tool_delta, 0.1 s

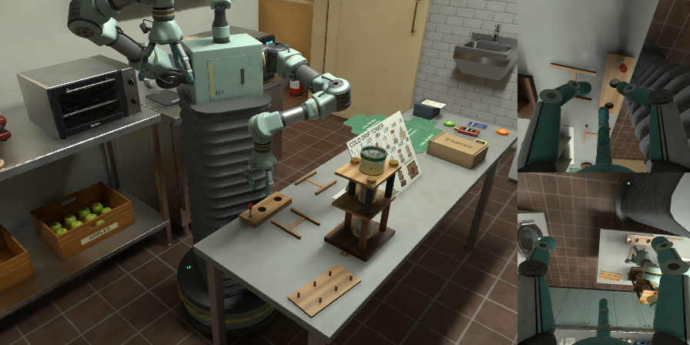R -260 395 1245, 0 100 0, 92 0 38, 142, tips 0 -82 147, 71 41 147, -71 41 147. L 10 836 1322, 1 100 1, -100 1 5, 44, tips 0 30 146, 26 -15 146, -26 -15 147. Base. Camera 1001, 0 51 86, 100 1 0

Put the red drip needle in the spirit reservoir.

R500500500 L491542545500500500501t500500500i500500500m500500500 B500500500
